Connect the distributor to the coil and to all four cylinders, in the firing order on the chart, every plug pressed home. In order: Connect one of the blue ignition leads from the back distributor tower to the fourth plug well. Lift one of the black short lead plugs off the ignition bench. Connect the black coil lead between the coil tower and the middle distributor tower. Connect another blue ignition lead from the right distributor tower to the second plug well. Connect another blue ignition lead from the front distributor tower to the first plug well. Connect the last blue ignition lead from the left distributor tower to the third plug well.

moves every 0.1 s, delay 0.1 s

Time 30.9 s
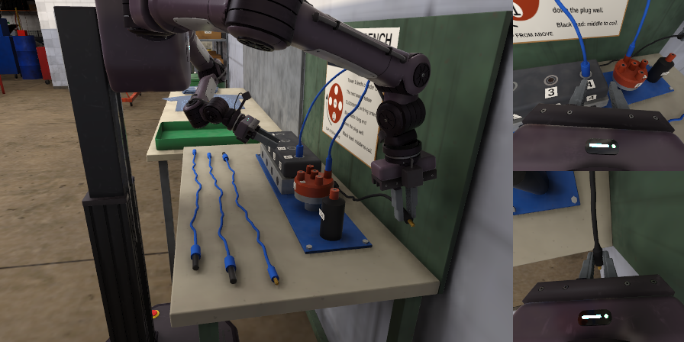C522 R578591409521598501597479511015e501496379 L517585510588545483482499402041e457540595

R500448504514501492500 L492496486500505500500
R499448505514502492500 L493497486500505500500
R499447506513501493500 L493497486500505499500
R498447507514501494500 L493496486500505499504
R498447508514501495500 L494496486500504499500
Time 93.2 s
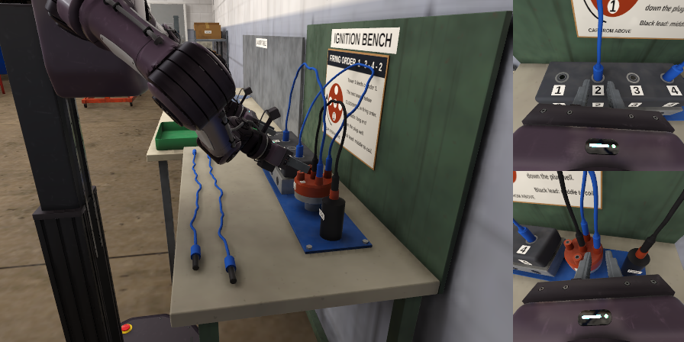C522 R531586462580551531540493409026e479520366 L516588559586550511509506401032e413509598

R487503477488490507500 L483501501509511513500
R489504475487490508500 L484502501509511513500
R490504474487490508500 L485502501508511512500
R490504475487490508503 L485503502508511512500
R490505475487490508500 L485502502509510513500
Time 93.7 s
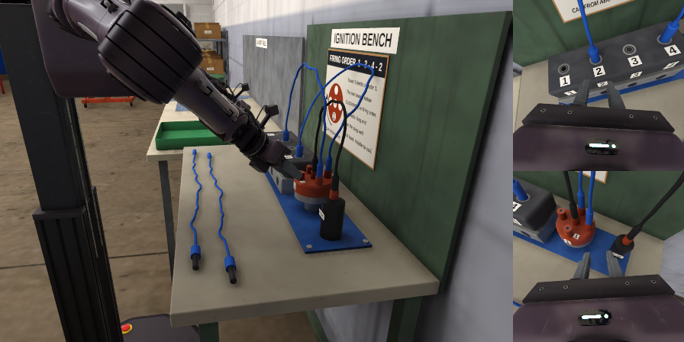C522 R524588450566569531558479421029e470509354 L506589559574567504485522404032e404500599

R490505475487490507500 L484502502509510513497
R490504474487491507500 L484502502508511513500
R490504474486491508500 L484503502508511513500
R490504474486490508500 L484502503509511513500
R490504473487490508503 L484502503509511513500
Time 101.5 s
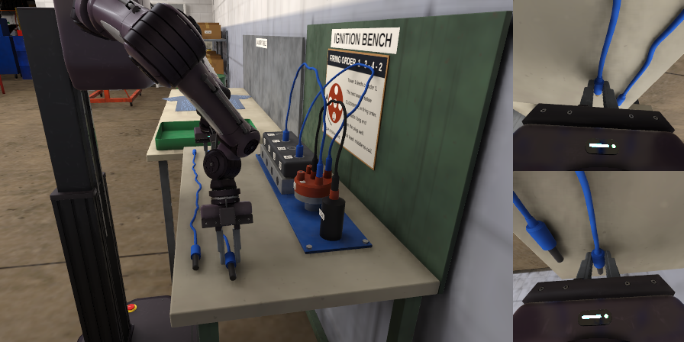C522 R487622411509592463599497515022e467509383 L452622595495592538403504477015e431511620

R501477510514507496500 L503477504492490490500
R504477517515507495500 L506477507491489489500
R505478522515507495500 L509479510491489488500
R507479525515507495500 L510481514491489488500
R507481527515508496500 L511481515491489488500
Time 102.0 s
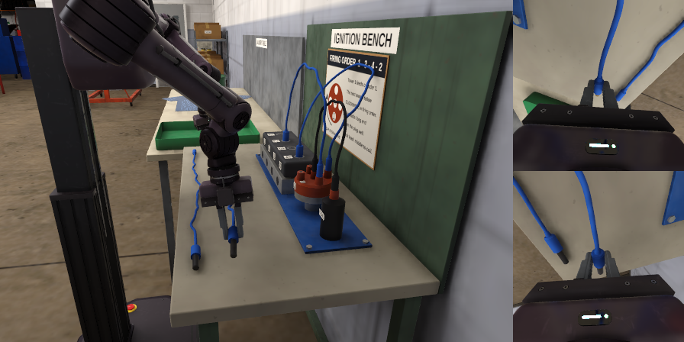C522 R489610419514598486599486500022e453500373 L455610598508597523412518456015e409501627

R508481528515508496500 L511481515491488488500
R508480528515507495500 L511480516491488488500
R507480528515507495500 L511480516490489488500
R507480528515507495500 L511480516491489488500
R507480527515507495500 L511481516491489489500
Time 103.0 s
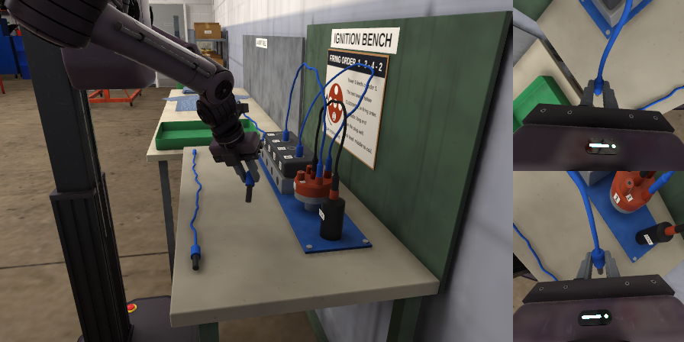C522 R498589449533589532591479464022e440495368 L468590615543590502449526418015e372491620

R510487536515507495500 L514488520491489488500
R510489538515508495500 L515489520491489489500
R510490539515508495500 L515490520491489489500
R510490539515507495500 L514491521491488488500
R510490538515507495500e526512511 L514490521491488488500
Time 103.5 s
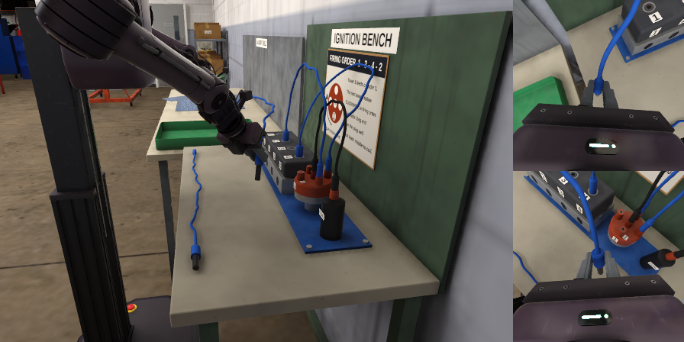C522 R505582472547572551582485444022e447499370 L478583628563577498476518405015e369491619

R509490537515507495500 L514490520492489488500
R510490538515507494500 L515490520492489488500
R509491538515507495500 L514490520492489489500e504509501
R508491540513506496500 L512492517493490490500
R507493542510505496500 L511493512494492492500
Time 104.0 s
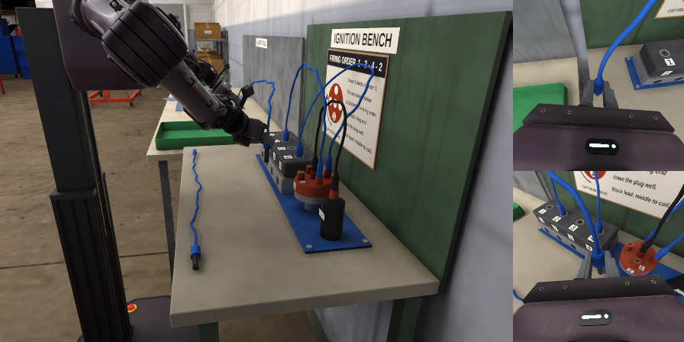C522 R510578491559553560573495432022e462509379 L486579638577563502497506400015e369495619

R504496545507504497500e531525537 L508496505496495495500
R502498548 L507498500498497497500
R501499550502501499500 L505499497
R500500551 L504499494
R499500551500500500500 L504499492
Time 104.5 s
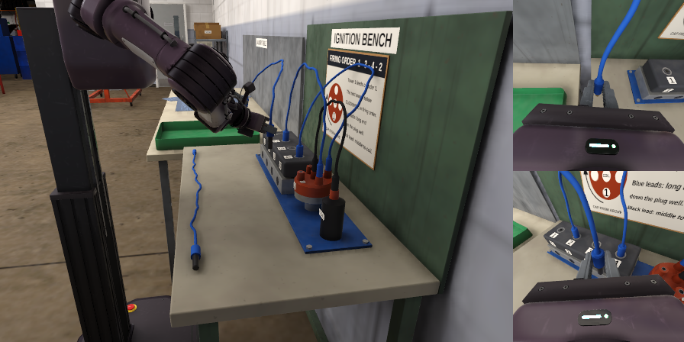C522 R513576518565544562569500428022e478523400 L491578642582557505507499400016e372496620

R499499550 L504499493
R499500550 L504500493
R500500551 L504500493
R500500551 L504500493
R500500550 L505499494
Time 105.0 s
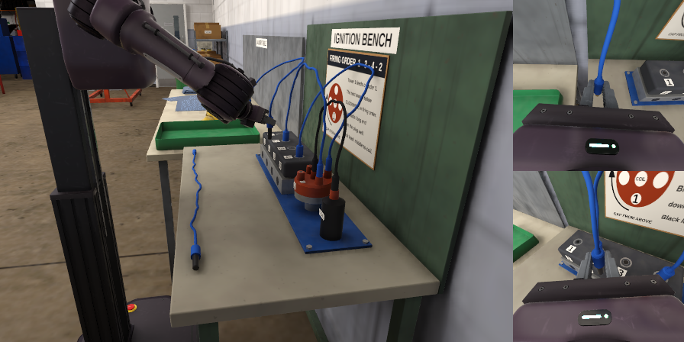C522 R514577550565544562569500427022e485532426 L494578638582557505507499400015e374496621

R502500548 L506499494500500500500
R505500546 L507499495500500502500
R511501541 L510500497499500505500
R516502535 L514500498499500508500
R518502527 L514500499499500509500
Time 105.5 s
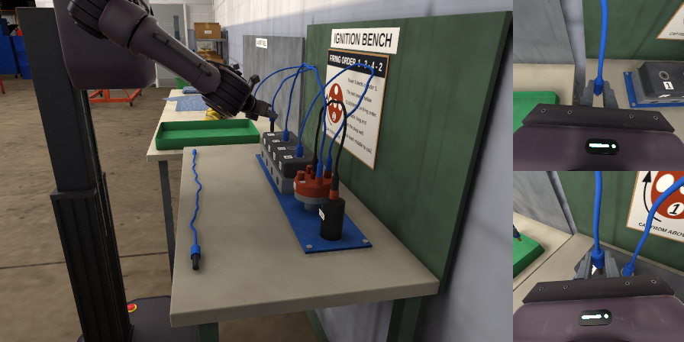C522 R518578576565544562569500427022e483536451 L498579637579561504507498400015e379496623

R517501519 L512499500499500508500
R512500510 L508498500499500505500
R506500504 L504498499499500503500
R502499501
hold
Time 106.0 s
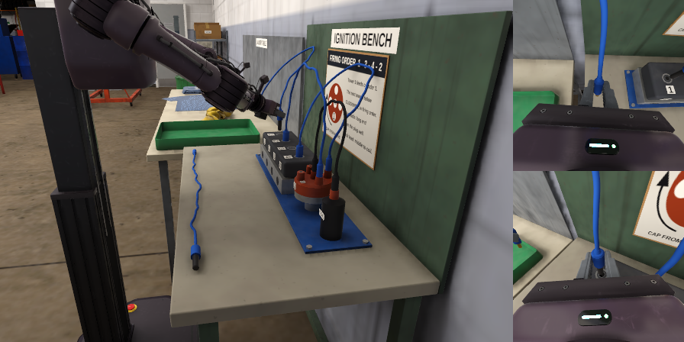C522 R525579585565544562569500428022e481536462 L504579637572569503507496400015e386495625

hold
hold
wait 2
L499498498
R499498497 L499498497
hold
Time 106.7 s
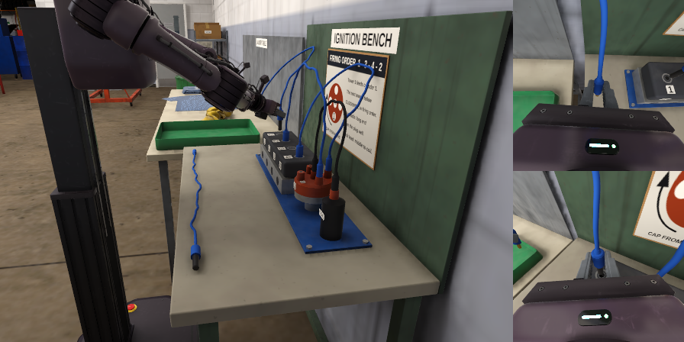C522 R525579585565544562569500428022e481535462 L504579637572569503507496400015e387495625

hold
hold
R499501499501500499500
R499504498
R499506498
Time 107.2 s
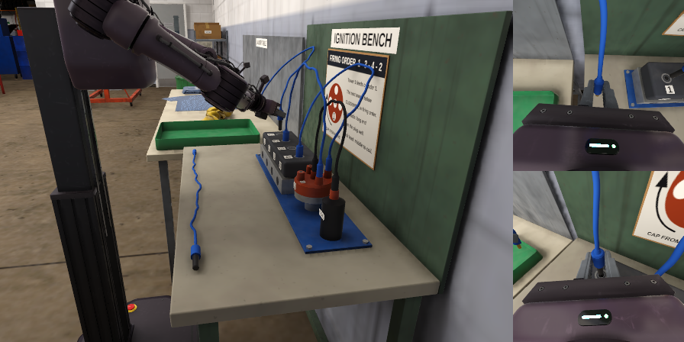C522 R526579584565544562569500427022e481536462 L504579637572569503507496400015e387495625

R499505498
R499504499
R499504499
R499505498
R499507498
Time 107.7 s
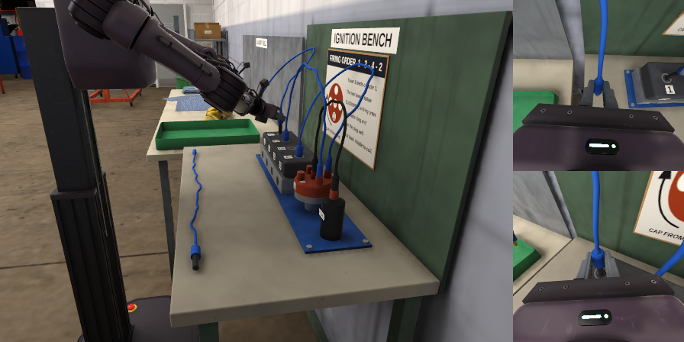C522 R526582584565543562569500428022e480536462 L504579637572569503507496400015e387495625

R499511499
R499515499
R499516498
R499518498
R499520498500500500500
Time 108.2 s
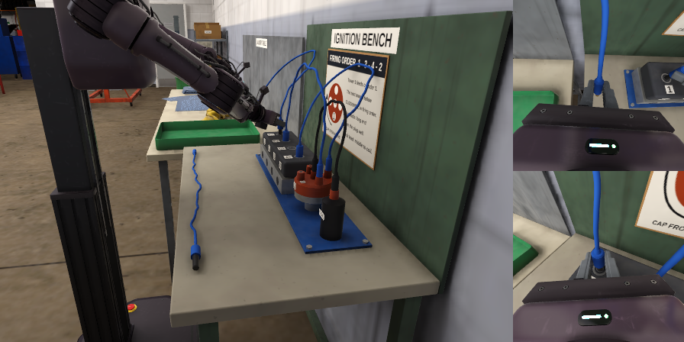C522 R526588584566543562569500427022e478538464 L504579637572569503507496400015e387495625

R499523499
R500520499
R499516499
R499513498
R499512498
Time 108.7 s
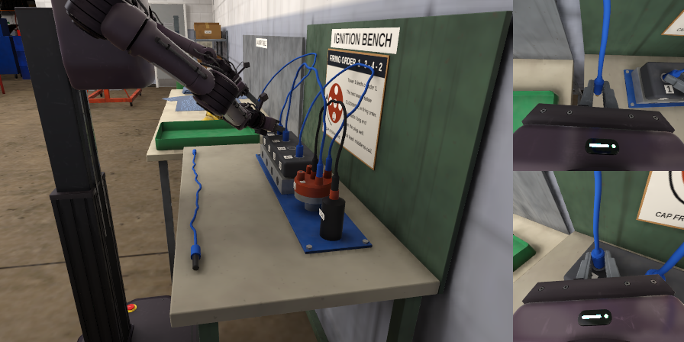C522 R526593584566541563568500427022e476539467 L504579636572569503507497400015e387495625

R499508498
R499502498
R499499498
R499497498
hold
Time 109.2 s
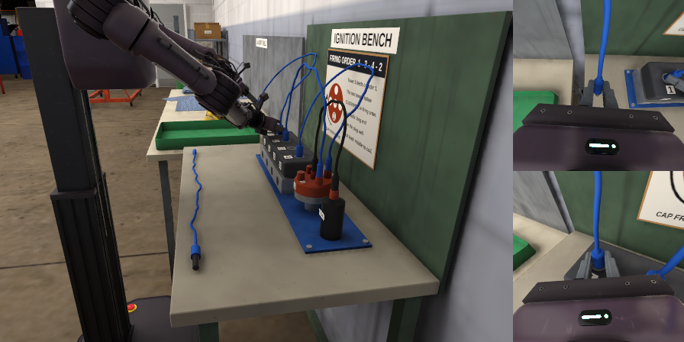C522 R526593584566542562569500427022e477539466 L504579637572570502507496400015e387495625

hold
hold
hold
R498496498500500500510
hold
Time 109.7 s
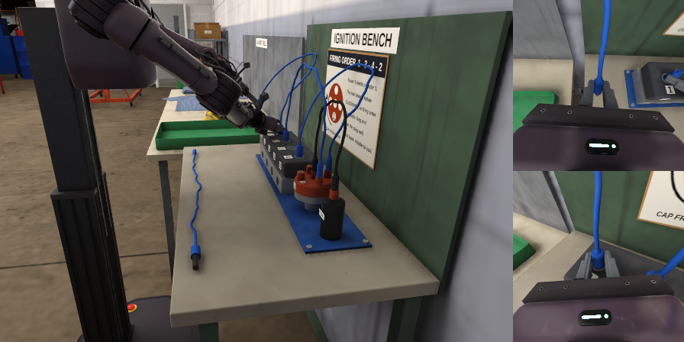C522 R526593584565543562569500428022e477539465 L504579637572569503507496400015e386495625

hold
hold
R498497498
R499501498
hold
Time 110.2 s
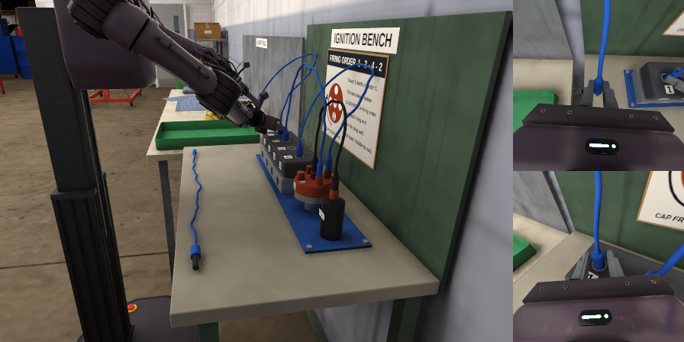C522 R525592584566542562569500427032e477539465 L504579636572569503507497400015e386495625

R498499497
R495498494
R489495489
R484492483 L498498497
R481490473 L499498492
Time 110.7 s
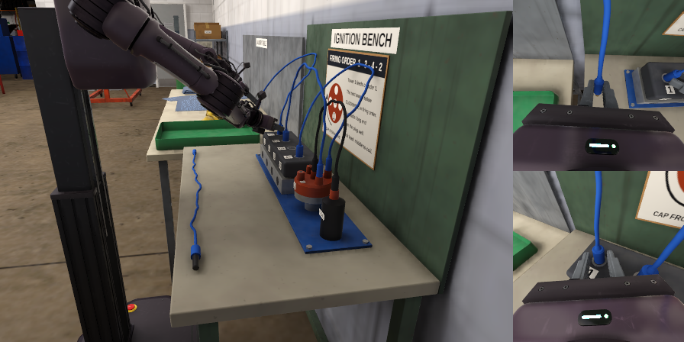C522 R522591581565543562569500428032e478539462 L504579637572569503507496400015e387495625

R481489466499501500500 L501498486
R485490459 L504498476500501500500
R491491453499502500500 L505499467
R496494448498502501500 L506499460500501500500
R499496447498502501500 L507499456500502500500
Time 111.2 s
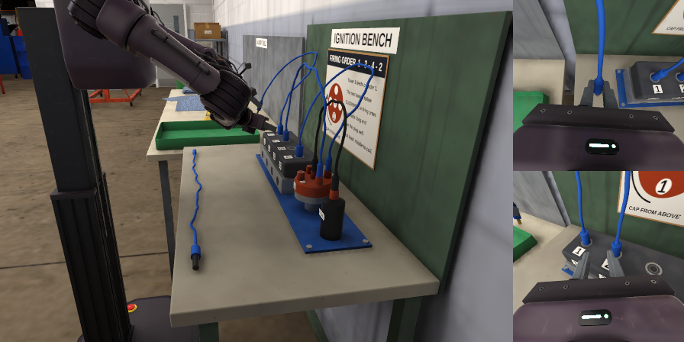C522 R515586560566544560567499426032e483537443 L506579625572570502506496400015e388495625

R500497446498503500500 L507499454
R501497446497503500500 L507498454499502500500
R501497446497503501500 L507498453
R501497445498503501500 L507499453499501500500
R500497445498502500500 L507499453500502499500
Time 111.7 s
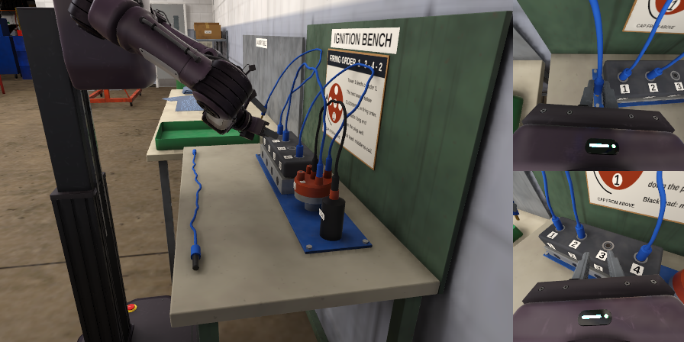C522 R515585531568548555564497423032e484530419 L510579600572570499503495400015e396495627

R500497445498502500500 L507499453500502499500
R501497446497503500500 L507499454e535500500
R501497446497503501500 L507499454499502500500e538499497
R500497446498503501500 L508499454
R500497446498503500500 L507499453500502500500
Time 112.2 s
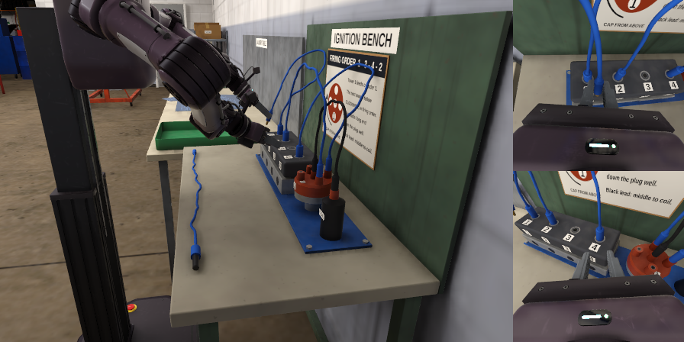C522 R515583504570551550561494421032e475520395 L514579577572569496500494400015e412496627

R500497446498502500500 L506499453
R500497446497502501500 L506499453499502500500
R501497448497503501500 L506499452499503498500
R502498449497503501500 L505499452500503497500e541506481
R504500451497503501500 L502500450500504495500e539507479
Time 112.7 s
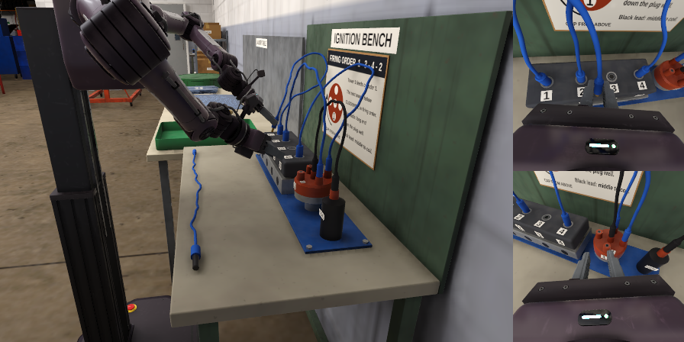C522 R516582474572555544557491418032e456507375 L518579551573568493496493400015e434499621

R506500452497504501500 L501499449500506493500e535509476
R507501453496505501500 L500500448500507492500
R507501454496504501500 L500500447500508492500
R507501455496504501500 L499499446500508492500
R507501454496504501500 L499499446500508491500
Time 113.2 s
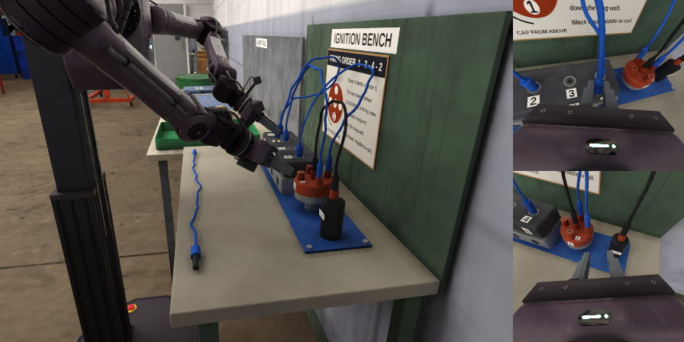C522 R520582444573559534550487415032e438496368 L520579519580558484483495402015e454504607

R507500454496504501500 L499500447500507491500e535500455
R507501455496504501500 L500500448500507492500
R507500458496504501500 L502500450500507492500
R505500463496504501500 L505500454500507493500
R503500473 L513500462500505495500
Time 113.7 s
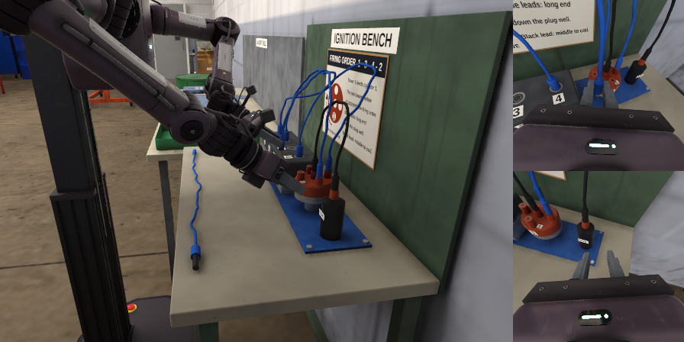C522 R524583422574562525545482412032e427491366 L520579492585547474471499404015e472505582

R502500483498502500500e495502499 L519501471499503496500
R501499491 L522502481499502498500
R500498497 L522501489
L515501495
L507500498
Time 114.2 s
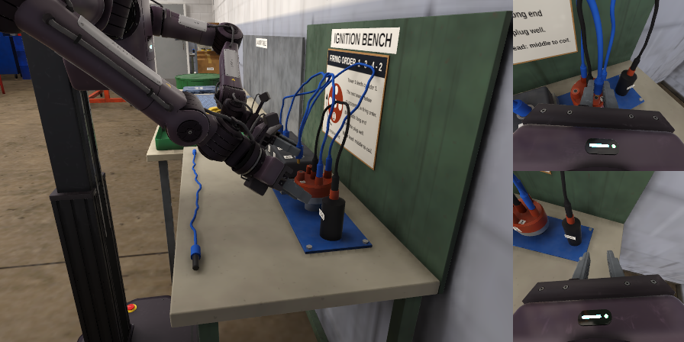C522 R525583412574564520542479412032e424490366 L532581476586541469466500406015e475510570

L502499500
L500499500
hold
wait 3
R498499502 L498499502
R498499504 L498499503
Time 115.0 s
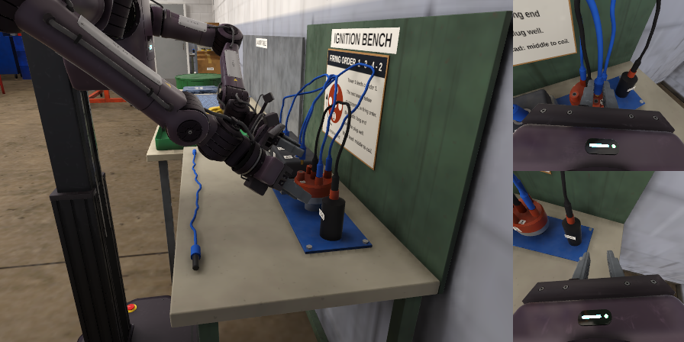C522 R525583412574564520542479412032e424490366 L533581476585541469466500406015e475511569

L499499503
hold
hold
L498500501
L497504501500500499500
L497508501500500498500
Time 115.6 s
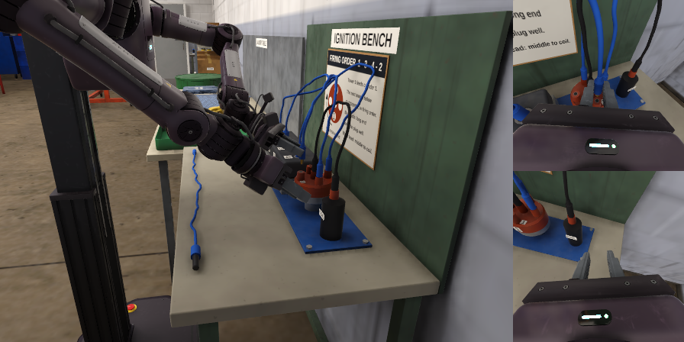C522 R525583413574564520542479412032e424490366 L533581477586541469466500406015e475511570

L498509500
L498508500
L498506501
L498505501
L499505501
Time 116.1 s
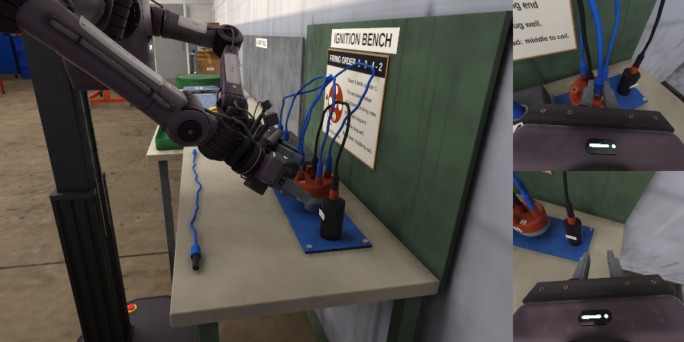C522 R525583413574564520542479412032e424490366 L533585476586540469466501406015e475512567

L499505501
L499505501
L499506501
L499509501
L499512501
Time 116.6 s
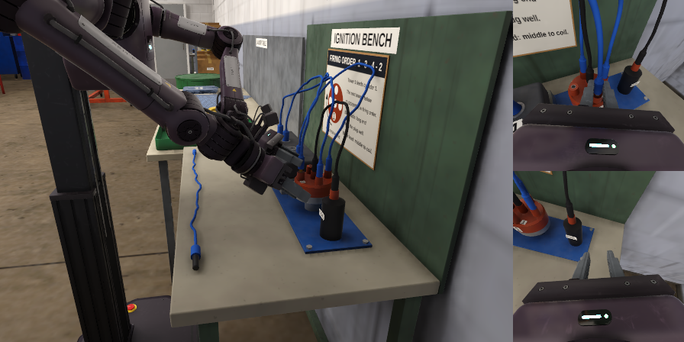C522 R525583413575563520542479412032e424490366 L533588476586540469466501406015e475513565

L499512501
L499514501
L499514501
L499514501
hold
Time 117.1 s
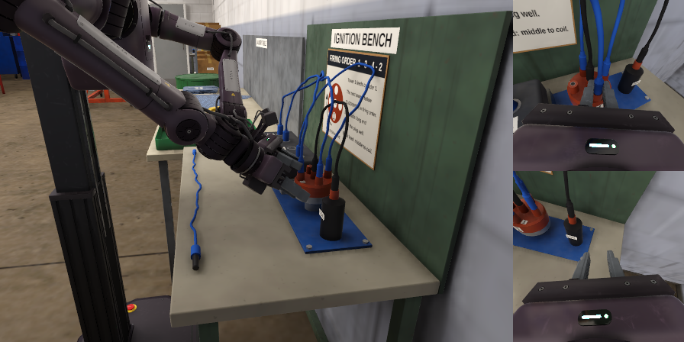C522 R525583413575563520542479412032e425490366 L533591476587538469466500406015e475515563

L499513501
L499509501
L499504501
L499501501
L498499501
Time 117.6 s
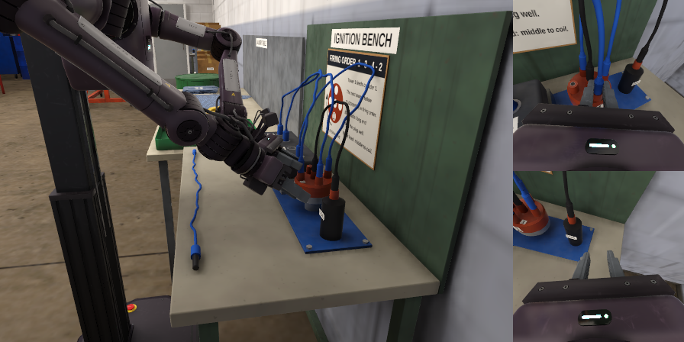C522 R525584413574564520542479412032e425490366 L533591476587539469466501406015e475514564

L498498501
hold
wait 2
L498498501500500500510
hold
hold
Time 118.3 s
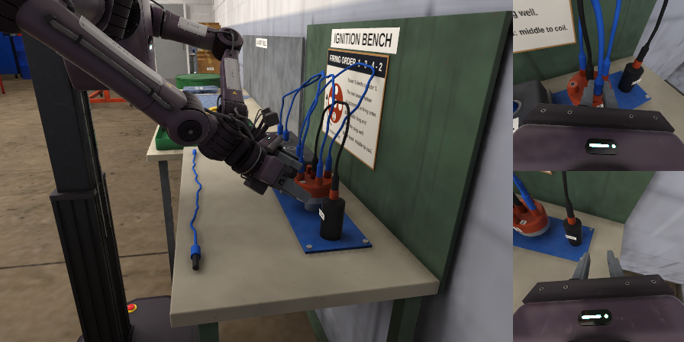C522 R525583413574564520542479412032e424490366 L533591476586540469466501406015e475514565

hold
hold
hold
hold
L497500502
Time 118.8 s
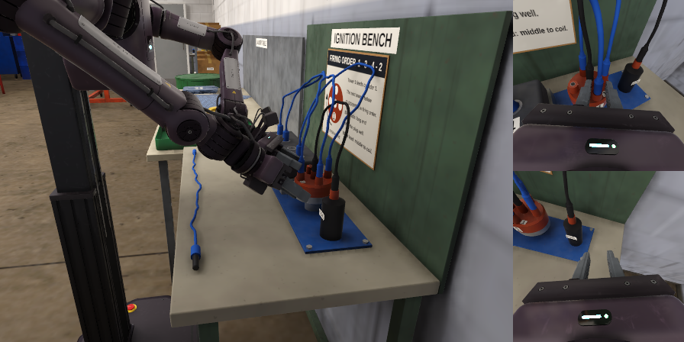C522 R525583413575563520542479412032e424490366 L533590476586540469466501406025e475514565

L494498503
R499499501499499500500 L487495505500501500500
R498499501498498501500 L479493508502501501500
R496500502497497503500 L473492514504502503500
R495500503495496504500 L469492521506504505500
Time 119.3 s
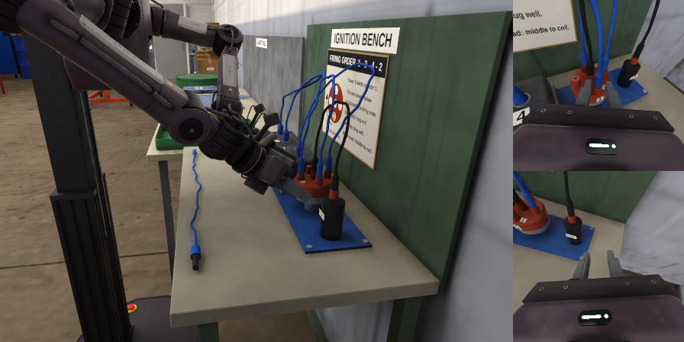C522 R525584413573565521544478413032e424490366 L526588479585542469465502407025e475512567

R494502504492493505500 L469495528509506507500
R492503505490492506500 L472498534511507509503
R491504506490491507500 L476501539511507510500
R489505506489491508500 L478504543512508511500
R489505506489491508500 L479505545513508511500
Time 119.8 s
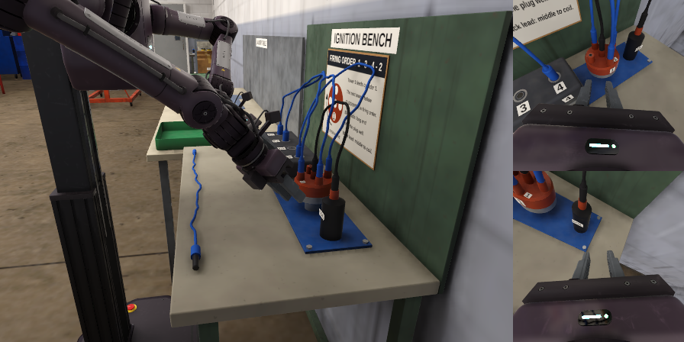C522 R521586415562576519559471424032e425490366 L511587497573560469452512413025e469504587

R489505506489491508503 L479505546513508511500e479482531
R488505506489490508500 L478505545512508511500e481478526
R488505505489490508500 L479505546512507511500e479482524
R489504506490491507500 L479505547513507511500e475492526
R489504506489491507500 L479505547513508511500e476492524
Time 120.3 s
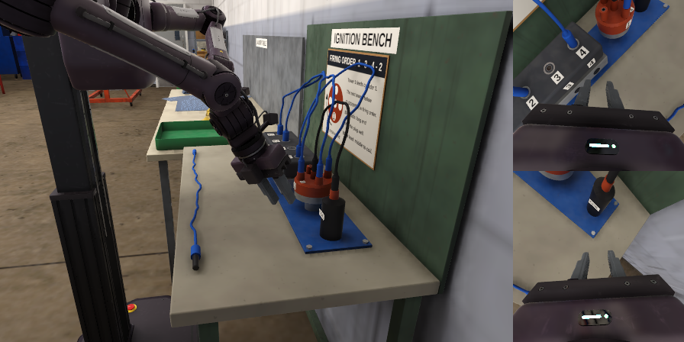C522 R515589418547587512576467443035e431492366 L500589521555580476437521425028e457495605

R489504506489491508500 L478505547513508511500e479489518
R489505506489491508500 L478505547513508511500e478495518
R487506505489491508500 L477505546512508511500e476496515
R484506504489491507500 L475506546512507511500e480495512
R480508503490491507500 L472509544512507510500e480502512
